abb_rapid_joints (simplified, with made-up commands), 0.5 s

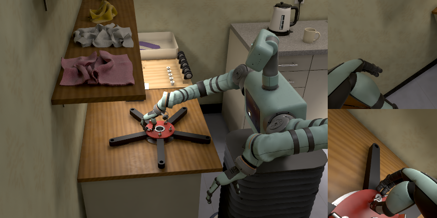R joints 40 48 -30 108 59 -103 92, 544 -258 60, 0 0 -100, 96 -27 0, 22, tips 13 23 104, 20 57 106, 5 57 105. L joints 63 142 -57 125 -82 51 -172, 360 469 311, 0 0 -100, -98 -18 0, 81, tips 13 10 103, 18 -89 104, 3 -90 105. Torso joints 214. Base. Camera 630 1224 1123, -9 -84 -54, -99 11 0
T_ROB_R: MoveAbsJ [39.5,48.4,-30.0,108.5,58.7,-103.3,91.6], v10, fine, tool0;
T_ROB_R: g_MoveTo 21.6;
T_ROB_R: Set_thumb [12.7,22.6,104.4];
T_ROB_R: Set_index [19.9,56.6,105.7];
T_ROB_R: Set_middle [5.5,56.8,105.1];
T_ROB_L: MoveAbsJ [63.4,141.7,-57.2,125.1,-82.2,51.2,-172.1], v10, fine, tool0;
T_ROB_L: g_MoveTo 80.6;
T_ROB_L: Set_thumb [12.7,10.4,103.3];
T_ROB_L: Set_index [17.8,-89.1,104.3];
T_ROB_L: Set_middle [3.4,-89.5,105.2];
Set_torso [213.6];
Set_base [0.0,0.0,0.0];

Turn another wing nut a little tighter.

T_ROB_R: MoveAbsJ [42.7,32.3,-25.5,100.9,62.8,-143.5,135.4], v150, fine, tool0;
T_ROB_R: g_MoveTo 21.3;
T_ROB_R: Set_thumb [13.0,22.4,104.9];
T_ROB_R: Set_index [19.8,56.9,105.8];
T_ROB_R: Set_middle [5.4,55.8,105.2];
T_ROB_L: MoveAbsJ [63.5,141.8,-57.3,125.2,-82.1,51.2,-172.1], v10, fine, tool0;
T_ROB_L: Set_thumb [12.7,10.3,103.3];
T_ROB_L: Set_index [17.8,-89.0,104.3];
T_ROB_L: Set_middle [3.4,-89.5,105.3];
Set_base [0.0,0.1,0.0];
